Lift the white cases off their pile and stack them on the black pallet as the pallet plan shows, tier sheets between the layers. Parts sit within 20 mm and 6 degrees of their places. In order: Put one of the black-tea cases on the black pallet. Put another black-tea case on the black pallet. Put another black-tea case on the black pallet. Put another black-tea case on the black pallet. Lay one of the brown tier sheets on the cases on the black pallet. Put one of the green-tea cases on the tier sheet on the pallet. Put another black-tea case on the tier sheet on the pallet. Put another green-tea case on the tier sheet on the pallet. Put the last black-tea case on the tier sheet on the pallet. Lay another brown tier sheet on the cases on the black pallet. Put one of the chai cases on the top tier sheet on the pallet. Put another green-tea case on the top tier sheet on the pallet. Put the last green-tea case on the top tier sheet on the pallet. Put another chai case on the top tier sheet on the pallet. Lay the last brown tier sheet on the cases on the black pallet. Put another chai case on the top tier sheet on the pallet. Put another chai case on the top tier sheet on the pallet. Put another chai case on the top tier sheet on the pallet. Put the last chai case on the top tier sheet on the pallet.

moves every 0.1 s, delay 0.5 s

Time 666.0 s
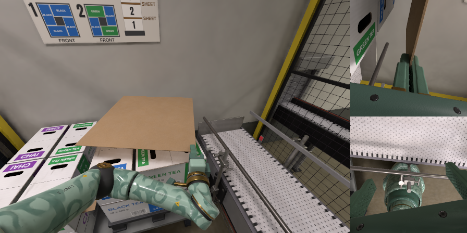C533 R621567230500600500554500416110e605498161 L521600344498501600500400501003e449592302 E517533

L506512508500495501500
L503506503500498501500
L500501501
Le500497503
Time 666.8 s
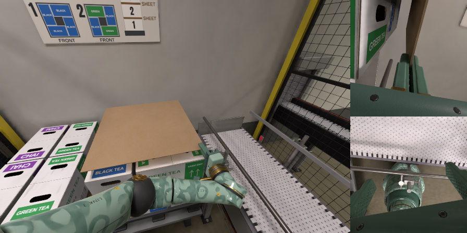C533 R621567230500600500554500416110e605498161 L531610356470500595500400500003e478592292 E517533

L500512500500500501500
L499517500500499500500
L499519499
L500517499
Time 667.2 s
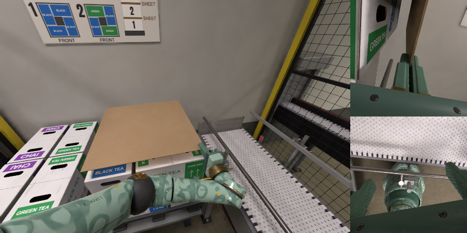C533 R621567230500600500554500416110e605498161 L530610356470500595500400500003e478591293 E517533

L500512499
hold
L499501499
hold
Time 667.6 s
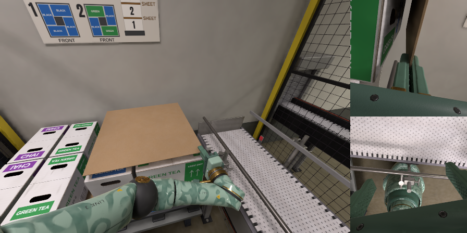C533 R621567230500600500554500416110e605498161 L530616356469501595499400501003e479592291 E517533

hold
L499494500500500500517
L500488500500500500537
L499489500
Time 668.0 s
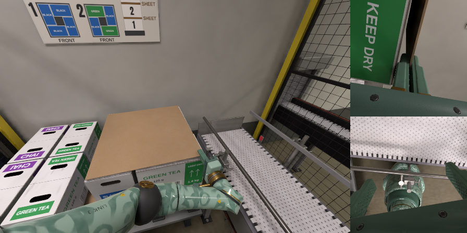C533 R621567230500600500554500416110e605498161 L530621356469501595499400501003e482593288 E517533

L499495501499500500500
L499497501495500498500
L499499502490500497500
L499501502486500496500
L499502502483500494500e491494510
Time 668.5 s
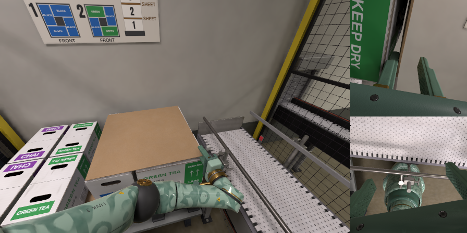C533 R622567230500600500553500416110e605499161 L530617356469501595499400501038e481592290 E517533

L500502501482500494500
L500501500482500494500
L500501499482500494500
L501501496482500494500
